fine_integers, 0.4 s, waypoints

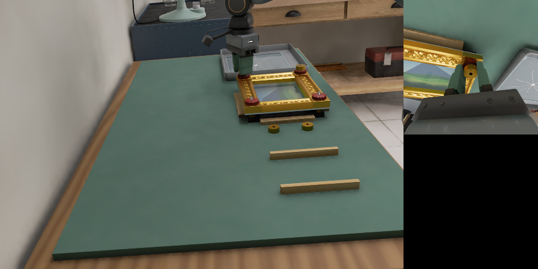R 627 -22 89, 0 0 -100, 65 -76 0, 26. Base. Camera 359 1165 448, 30 -86 -42, -95 -29 -8
62703,-2151,8907,-29419,-10923,-35,2565,0,0,0

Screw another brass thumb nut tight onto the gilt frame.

62669,-2242,9095,-31252,-2934,-47,4065,2,0,-1
